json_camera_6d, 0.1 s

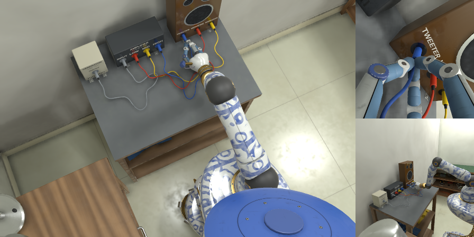R 45 -322 1684, -42 -79 45, 74 -58 -33, 0, tips 0 -8 147, 8 3 147, -6 2 147. Base. Camera 1570, 0 -29 -96
{"arm": {"position": [0.045, -0.322, 1.684], "rotation": [-0.526, -0.193, -0.828, 0.741, -0.583, -0.334], "gripper": 0.000, "thumb": [0.000, -0.008, 0.147], "index": [0.008, 0.003, 0.147], "middle": [-0.006, 0.002, 0.147]}, "base": [0.000, 0.000, 0.000]}

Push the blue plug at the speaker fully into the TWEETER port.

{"arm": {"position": [0.038, -0.336, 1.688], "rotation": [-0.523, -0.191, -0.830, 0.743, -0.580, -0.335], "gripper": 0.000, "thumb": [0.000, -0.001, 0.144], "index": [-0.003, -0.002, 0.142], "middle": [0.003, -0.002, 0.142]}, "base": [0.000, 0.000, 0.000]}
